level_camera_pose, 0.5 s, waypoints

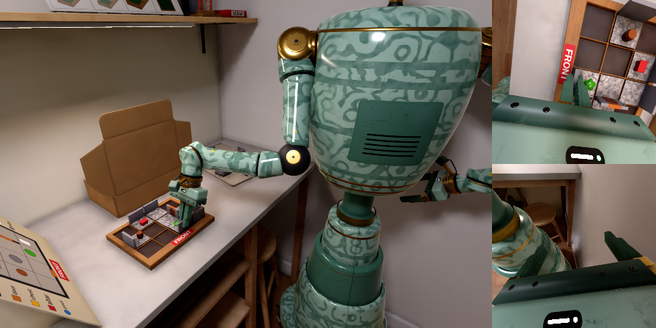R 589 533 857, -55 53 65, 62 -26 74, 110. L -195 542 683, -19 94 -28, -82 0 58, 6. Base. Camera 1411, 0 45 89, 100 1 0
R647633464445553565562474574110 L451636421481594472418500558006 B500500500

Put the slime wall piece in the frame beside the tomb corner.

L451637421481594472418500557017
